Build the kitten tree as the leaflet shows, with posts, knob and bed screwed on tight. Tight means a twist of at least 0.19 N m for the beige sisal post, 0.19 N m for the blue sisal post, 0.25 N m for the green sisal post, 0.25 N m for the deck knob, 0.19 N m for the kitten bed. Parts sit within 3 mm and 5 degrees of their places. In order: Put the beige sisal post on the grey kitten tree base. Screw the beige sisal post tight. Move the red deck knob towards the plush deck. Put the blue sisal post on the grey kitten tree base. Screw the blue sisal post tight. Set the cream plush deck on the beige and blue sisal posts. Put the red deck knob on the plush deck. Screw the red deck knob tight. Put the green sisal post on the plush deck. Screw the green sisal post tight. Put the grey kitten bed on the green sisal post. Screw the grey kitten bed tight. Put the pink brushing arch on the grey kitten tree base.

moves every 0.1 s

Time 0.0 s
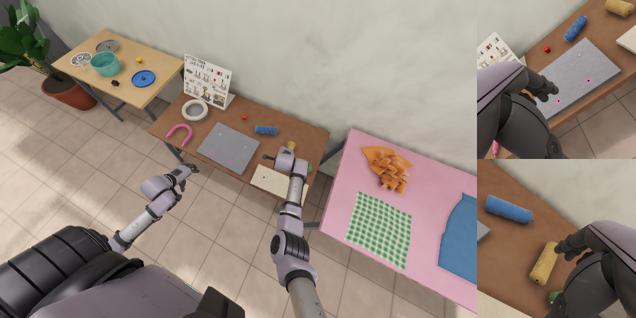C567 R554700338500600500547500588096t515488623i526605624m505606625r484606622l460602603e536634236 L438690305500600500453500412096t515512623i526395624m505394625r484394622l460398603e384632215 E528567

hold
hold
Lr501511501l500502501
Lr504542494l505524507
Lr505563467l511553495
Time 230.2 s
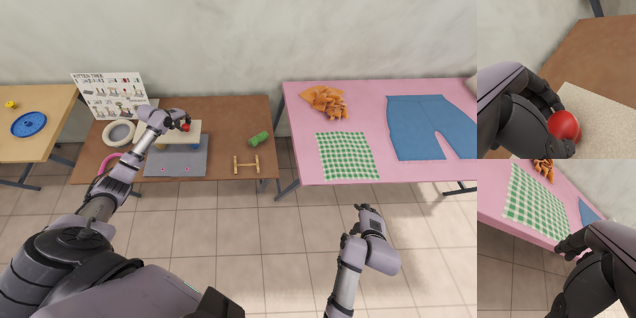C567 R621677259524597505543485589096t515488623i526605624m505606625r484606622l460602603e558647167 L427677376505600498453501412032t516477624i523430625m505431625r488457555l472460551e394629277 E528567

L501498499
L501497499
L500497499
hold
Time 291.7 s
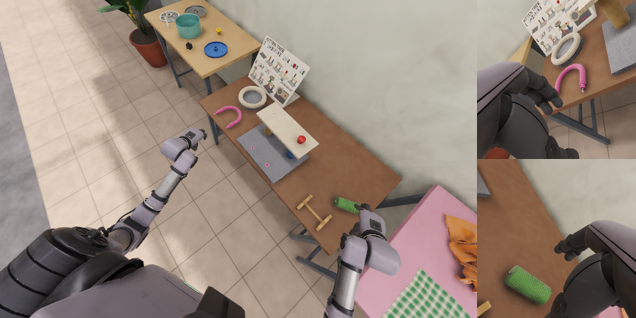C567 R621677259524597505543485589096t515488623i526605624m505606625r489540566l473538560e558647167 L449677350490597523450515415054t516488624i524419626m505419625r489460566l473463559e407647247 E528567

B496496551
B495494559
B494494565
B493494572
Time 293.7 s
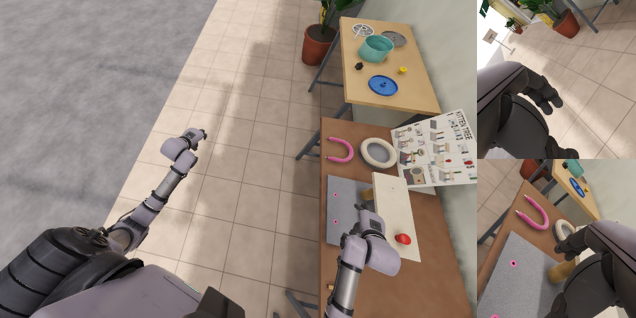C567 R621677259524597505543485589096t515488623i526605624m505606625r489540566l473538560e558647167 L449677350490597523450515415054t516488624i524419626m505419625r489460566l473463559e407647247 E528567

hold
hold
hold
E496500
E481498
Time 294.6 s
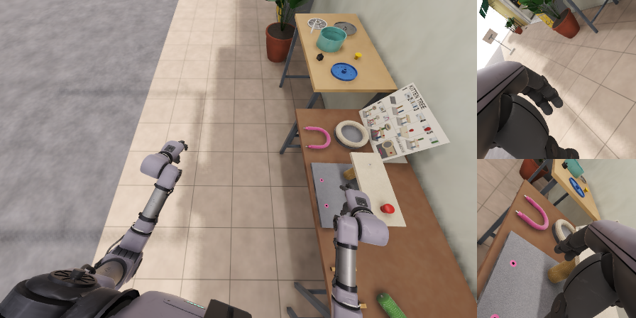C566 R614677282523597510524485596096t515488623i526605624m505606625r489540566l473538560e571647180 L427677338486597520468515406054t516488624i524419626m505419625r489460566l473463559e407647228 E517566

E354486
E338484
E329484
E327484
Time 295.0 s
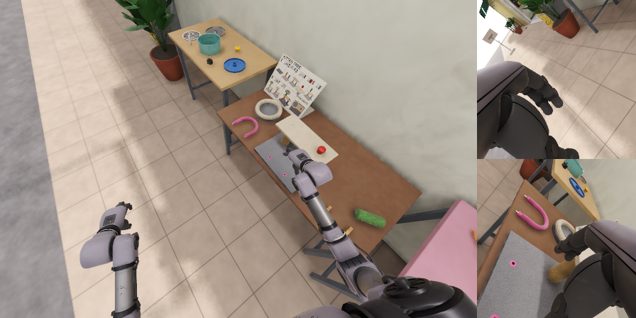C562 R555678346511597522455485588096t515488623i526605624m505606625r489540566l473538560e590648240 L378678264476597506538515409054t516488624i524419626m505419625r489460566l473463559e435648169 E475562

E332484
E343485
E361487
E383489
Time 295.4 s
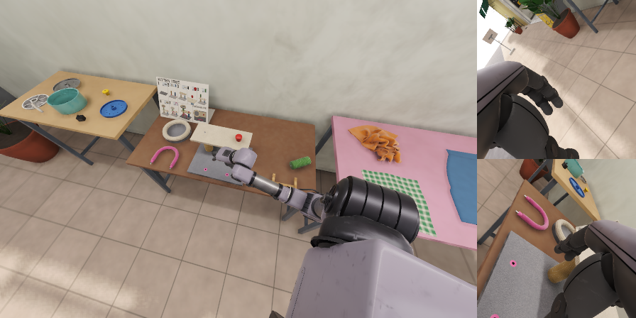C558 R471679355494597524409485539096t515488623i526605624m505606625r489540566l473538560e566649296 L387679179478597489588515454054t516488624i524419626m505419625r489460566l473463559e492649142 E436558

E409491
E439494
hold
hold
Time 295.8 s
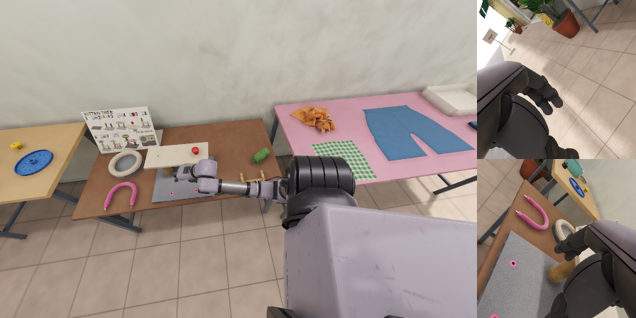C556 R434679339487597521401485508096t515488623i526605624m505606625r489540566l473538560e542650314 L410679146482597483598515484054t516488624i524419626m505419625r489460566l473463559e522649144 E417556

hold
hold
hold
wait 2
R508511505501501497500t500503501i500497501m500497500
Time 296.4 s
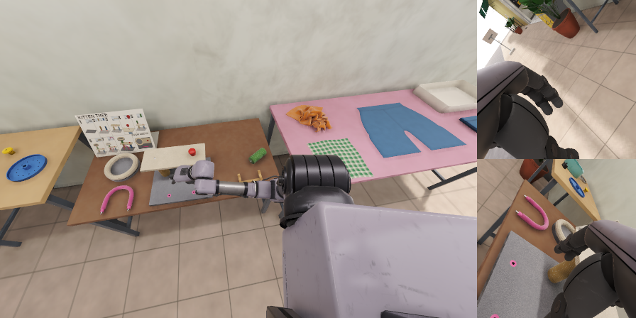C556 R432680338486597521401485507096t515488623i526605624m505606625r489540566l473538560e541650314 L412679144483597482598515486054t516488624i524419626m505419625r489460566l473463559e523650145 E416556

R516522511501502493500t500506501i499494501m500493500
R524531516502503490500t500509501i499491501m500491500
R529534520503503489500i500495500m500495500
R532534521503504489500t500505500i500496500m500495500
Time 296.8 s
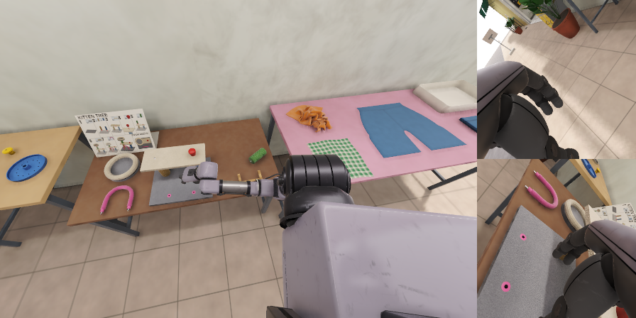C556 R441691345500597524401497510085t515497624i525597626m505598625r489540566l473538560e545648317 L412679144483597482598515486054t516488624i524419626m505419625r489460566l473463559e523650145 E416556

R534533523503506489500t500504501i500499500m500497500l500500499
R535531524503507490500t500512501i500494501m500493500r500500498l500500498
R536529524503507490500t500501500i500501500m500499500r500500501l500500499
R537526525504507491500t500505500i500498500m500497500r500500499
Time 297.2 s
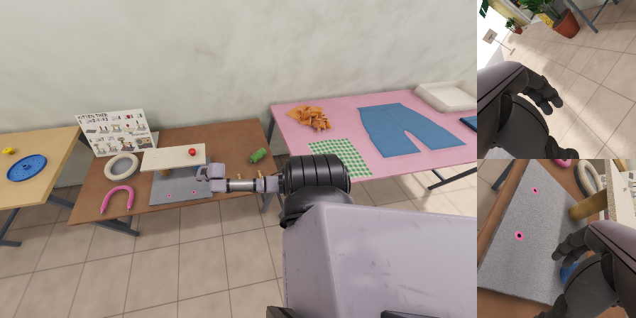C556 R457705355517595527403512519073t515505625i525593626m505592625r489540565l473538559e551646320 L412679144483597483598515486054t516488624i524419626m505419625r489460566l473463559e523649145 E416556

R538524526504508491500t500494499i500501499m500502500r500500501l500500501
R539522527505509492500
R539519528506509493500
R540518528506509493500
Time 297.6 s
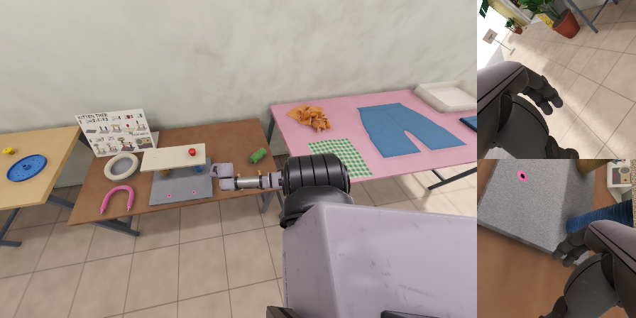C556 R474714366531590530408521533079t515500624i525594625m505594625r489540566l473538559e557642324 L412679144483597483598515486054t516488624i524419626m505419625r489460566l473463559e523649145 E416556

R540515529506510493500
R541512530507510494500
R541509531508510496500
R540507531509510497500
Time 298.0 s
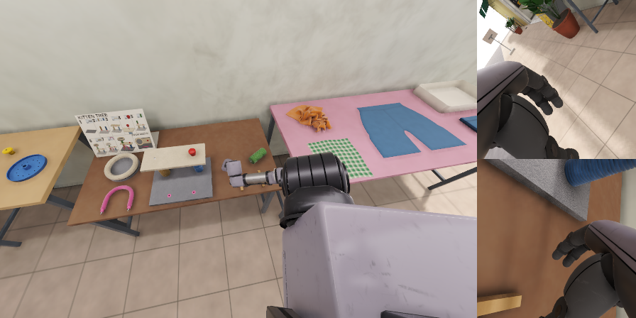C556 R492719379543584533416524548080t515499624i525594625m505594625r489540566l473538559e562638328 L412679144483597483598515486054t516488624i524419626m505419625r489460566l473463559e523649145 E416556

R541505532510509497500
R540502532510509498500
R540500533511509499500
R539497533511508500500
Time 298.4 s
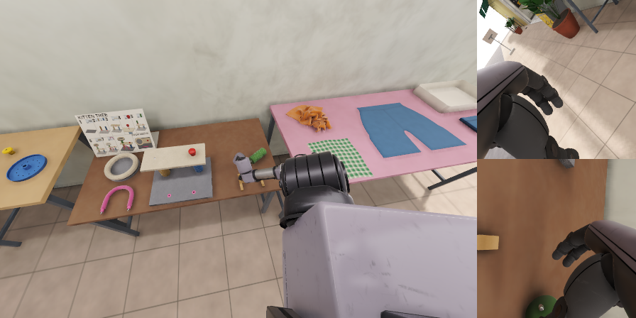C556 R510720394551577538424518563080t515499624i525594625m505594625r489540566l473538559e567634332 L412679144483597483598515486054t516488624i524419626m505419625r489460566l473463559e523649145 E416556

R537495532511508501500
R532493529511507502500
R527492526510505503500
R522493521508503503500
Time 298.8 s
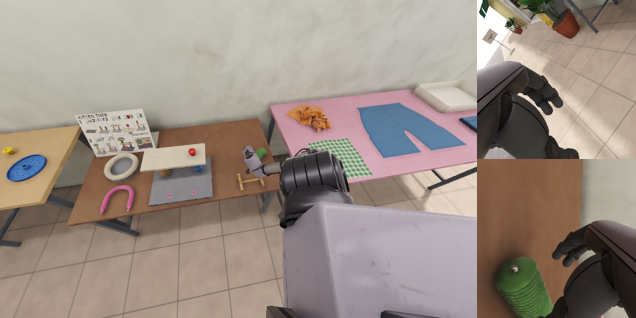C556 R524717407553572545431506572080t515499624i525594625m505594625r489540566l473538559e570629336 L412679144483597483598515486054t516488624i524419626m505419625r489460566l473463559e523649145 E416556

R517494516506502502500
R510497509504501501500
hold
hold
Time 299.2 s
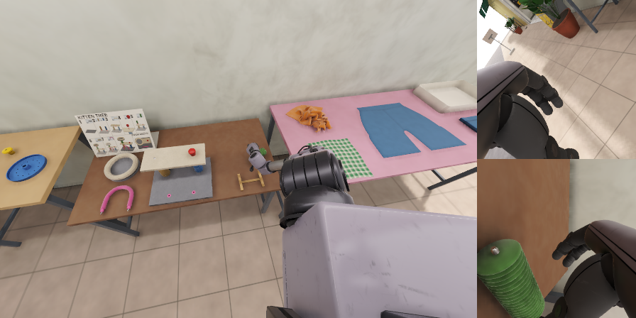C556 R529716412552571548432500573080t515499624i525594625m505594625r489540566l473538559e572627337 L412679144483597482598515486054t516488624i524419626m505419625r489460566l473463559e523650145 E416556

R499500500
R500501501
R500510501
R499519501
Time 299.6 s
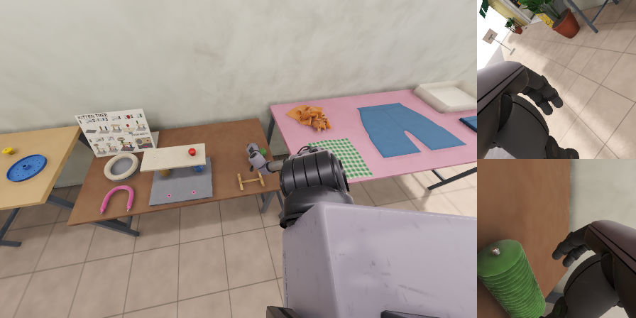C556 R529717412552571548432500573080t515499624i525594625m505594625r489540566l473538559e570628336 L412679144483597482598515486054t516488624i524419626m505419625r489460566l473463559e523650145 E416556

R499520500
R499516500
R500515500
R500517500
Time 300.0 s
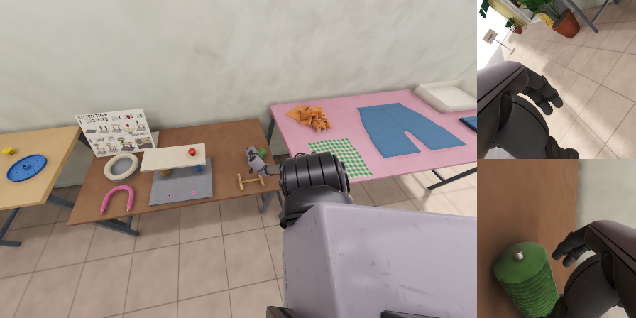C556 R529725412552571548432500574080t515499624i525594625m505594625r489540566l473538559e564634332 L412679144483597482598515486054t516488624i524419626m505419625r489460566l473463559e523650145 E416556

R500517499
R500515499
R500509500
R500503500
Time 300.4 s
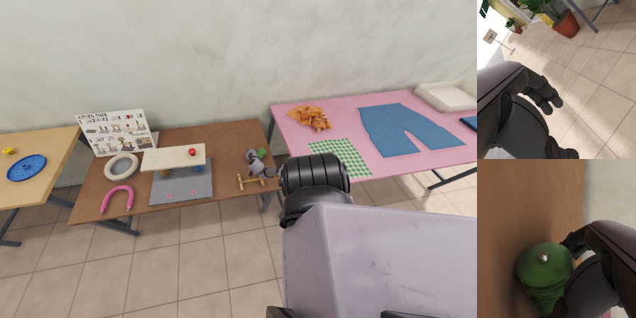C556 R529731412552571548432500573080t515499624i525594625m505594625r489540566l473538559e559638330 L412679144483597482598515486054t516488624i524419626m505419625r489460566l473463559e523650145 E416556

hold
hold
Rt500503500i500498500m500498500
Rt500506500i499494500m500495500
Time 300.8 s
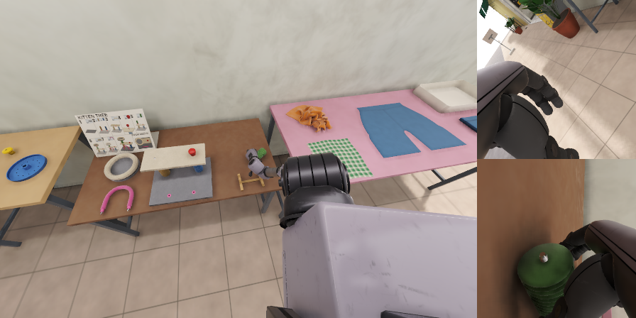C556 R529731412552571548432500573077t515501624i525593625m505593625r489540566l473538559e559638330 L412679144483597482598515486054t516488624i524419626m505419625r489460566l473463559e523650145 E416556

Rm500495500
Rt500506500i499494500m500495500
Rt500505500i499494500m500495500
Rt500505500i499494500m500495500
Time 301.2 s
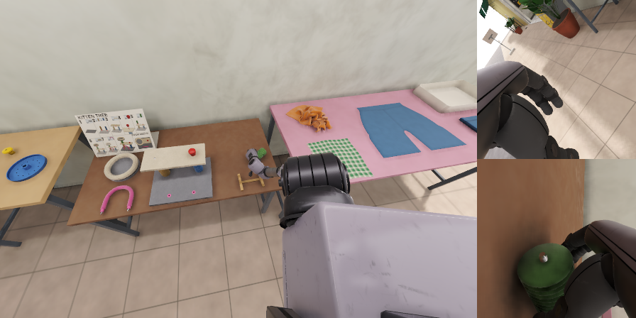C556 R529731412552571548432500573062t515508624i524584625m505586625r489540566l473538559e559638330 L412679144483597482598515486054t516488624i524419626m505419625r489460566l473463559e523650145 E416556

Rt500505500i499495500m500495500
Rt500505500i500495500m500495500
Rt500504500i500495500m500495500
Rt500499500i500500501m500495500
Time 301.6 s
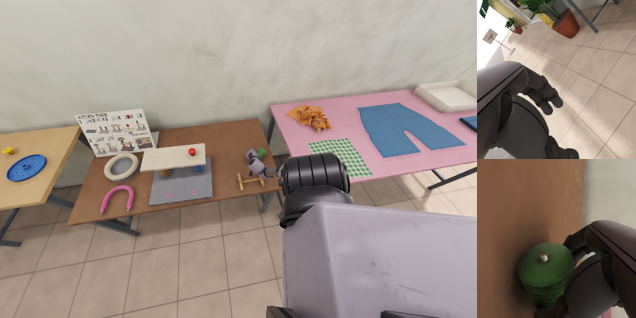C556 R529731412552571548432500573054t515511624i523580625m505581625r489540566l473538559e559638330 L412679144483597482598515486054t516488624i524419626m505419625r489460566l473463559e523650145 E416556

Rt499500500i500499500m500499500
Rt500516499i499493499m500494499r500500499l500500499
Rt502532494i499485497m500487496r500500497l500500497
Rt504541488i498480496m500481494
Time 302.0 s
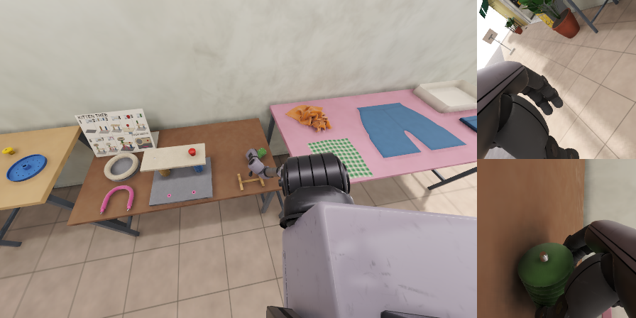C556 R529731412552571548432500573050t515514624i523579625m505580625r489540564l473538557e559638330 L412679144483597482598515486054t516488624i524419626m505419625r489460566l473463559e523649145 E416556

Rr500500497l500500497
Rt504540488i498478495m500479494r500500497l500500498
R500498500r500500497l500500498
R500491501r500500497l500500498
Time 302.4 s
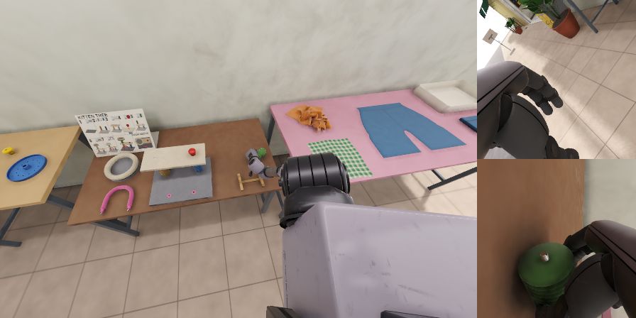C556 R529731412552571548432500573049t515515624i523578625m505579625r489540560l473538555e559638330 L412679144483597482598515486054t516488624i524419626m505419625r489460566l473463559e523650145 E416556

R500482502
R500473502r500501497l500501498
R500469500
R500469500
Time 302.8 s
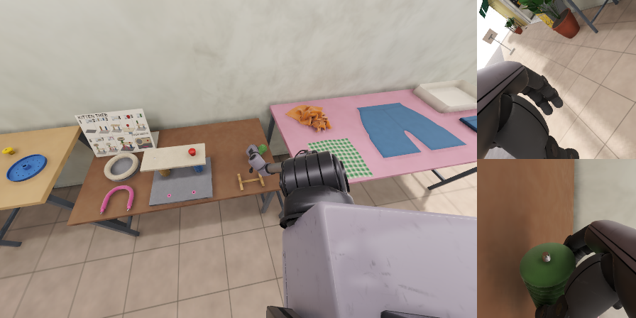C556 R529719412552571548432500573049t515515624i523578625m505579625r488541557l473538552e568631334 L412679144483597483598515486054t516488624i524419626m505419625r489460566l473463559e523649145 E416556

R500473500r500501499l500501499
R500484500
R500495500
Rr500501499l500501499
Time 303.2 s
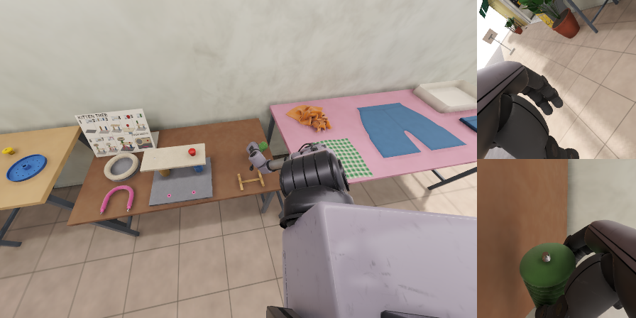C556 R529713412552571548432500573049t515515624i523578625m505579625r488542556l472539552e573625339 L412679144483597482598515486054t516488624i524419626m505419625r489460566l473463559e523649145 E416556

hold
R500498501
R500494502
R500489502
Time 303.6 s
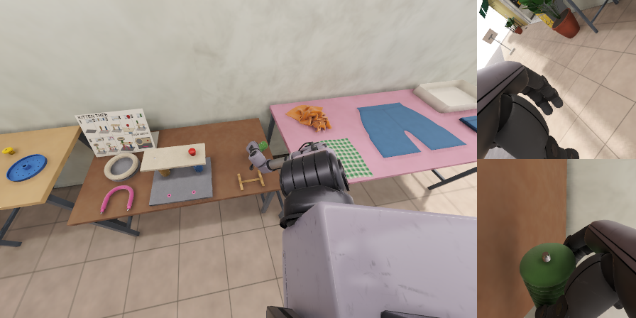C556 R529712412552571548432500573049t515515624i523578625m505579625r488543556l472540551e573624339 L412679144483597482598515486054t516488624i524419626m505419625r489460566l473463559e523650145 E416556

R500486502
R500485501
R500486500
R500488500
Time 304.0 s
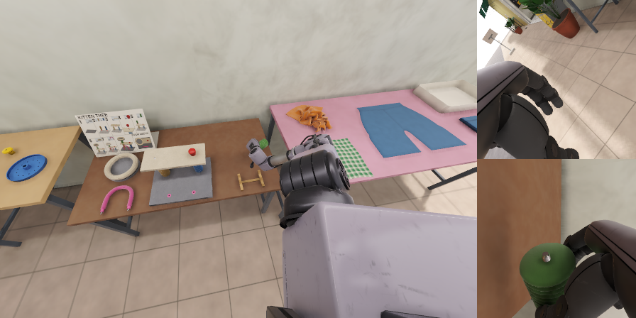C556 R529706412552571548432500573049t515515624i523578625m505579625r488543556l472540551e575618343 L412679144483597482598515486054t516488624i524419626m505419625r489460566l473463559e523650145 E416556

R499490499
R500493498
R500496499
hold
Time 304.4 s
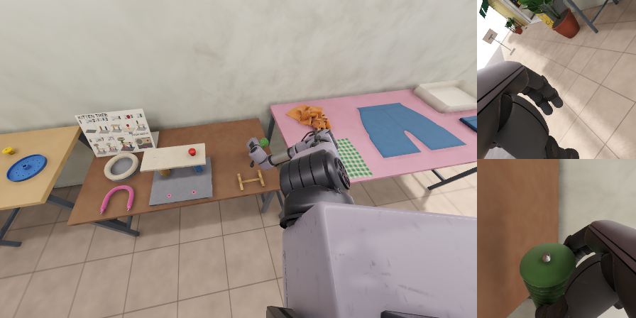C556 R529704412552571548432500573049t515515624i523578625m505579625r488543556l472540551e576614346 L412679144483597482598515486054t516488624i524419626m505419625r489460566l473463559e523650145 E416556

hold
hold
R499497500 L500498500
R499491500e500492500 L500491500e500491500
R500482500e500484499 L500483501e500482500
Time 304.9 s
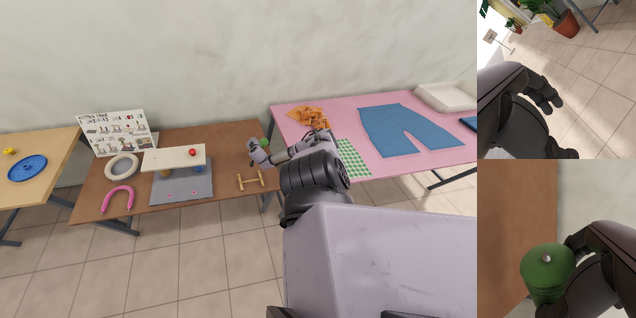C556 R529703412552571548432500573049t515515624i523578625m505579625r488543556l472540551e576615346 L412679144483597482598515486054t516488624i524419626m505419625r489460566l473463559e523651144 E416556

R500476500e500477500 L500476500e500477500
R500474500e500474503 L500476500e499478499
R500476501e500475503 L500477500e499479499
R500479501e500481499 L500480500e500479500
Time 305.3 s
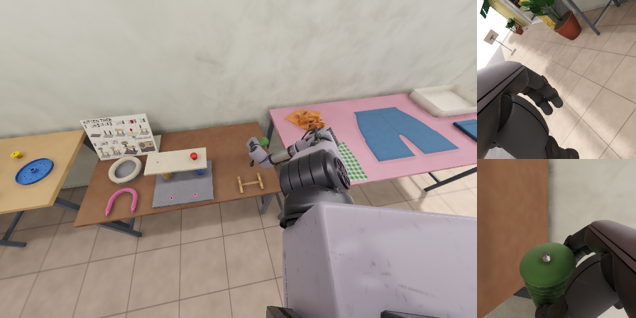C556 R529702412552571548432500573049t515515624i523578625m505579625r488543556l472540551e576613347 L412678144483597482598515486054t516488624i524419626m505419625r489460566l473463559e523650144 E416556

R500488500e499491495 L500488500e501484502
hold
hold
hold
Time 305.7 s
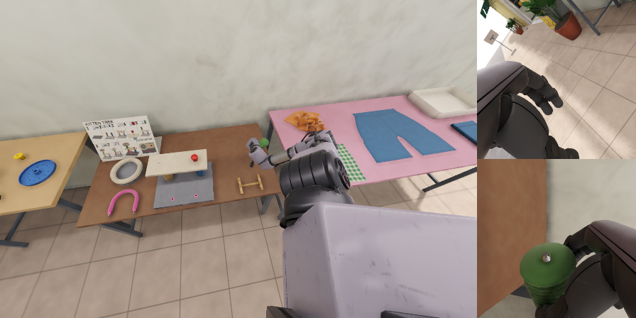C556 R529704412552571548432500574049t515515624i523578625m505579625r488543556l472540551e576614346 L412679144483597482598515486054t516488624i524419626m505419625r489460566l473463559e523649145 E416556

hold
hold
B503501500
B512503500
B525507501
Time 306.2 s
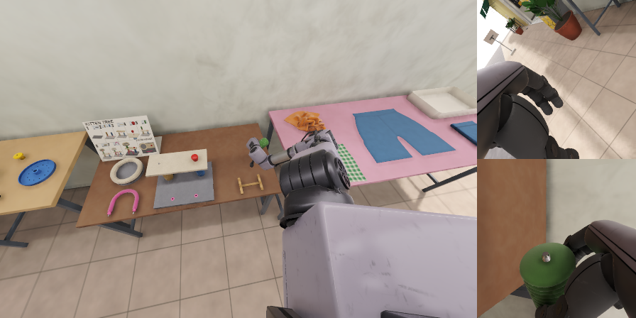C556 R529704412552571548432500573049t515514624i523578625m505579625r488543556l472540551e575614346 L412680144483597482598515486054t516488624i524419626m505419625r489460566l473463559e523649145 E416556

B537510502
B548513503
B555515503
B560517503
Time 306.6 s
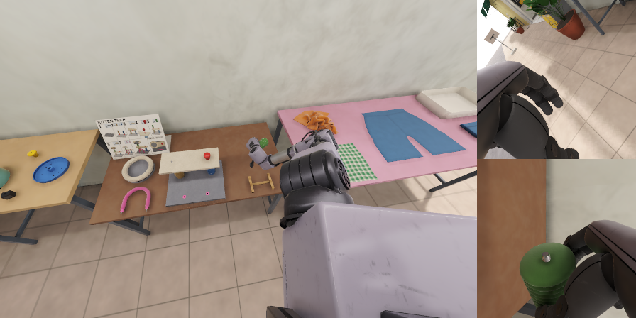C556 R529703412552571548432500573049t515514625i523578625m505579625r488543556l472540551e576614346 L412680144483597482598515486054t516488624i524419626m505419625r489460566l473463559e523649145 E416556

L498499500 B560517503
B559517503
B554515503
B547513502
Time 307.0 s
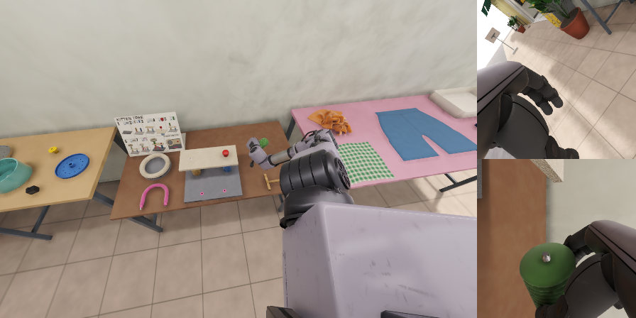C556 R529704412552571548432500573049t515515625i523578625m505579625r488543556l472540551e576614346 L412679144483597482598515486054t516488624i524419626m505419625r489460566l473463559e523650145 E416556

B535510502
B523506501
B511503501
hold
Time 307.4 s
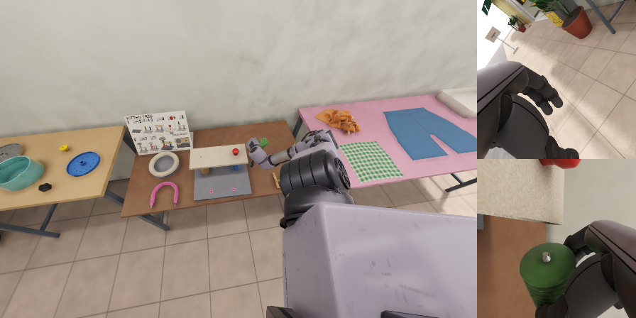C556 R528704412552571548432500573049t515515625i523578625m505579625r488543556l472540551e576614346 L411679144483597482598515486054t516488624i524419626m505419625r489460566l473463559e523650145 E416556

hold
hold
hold
hold
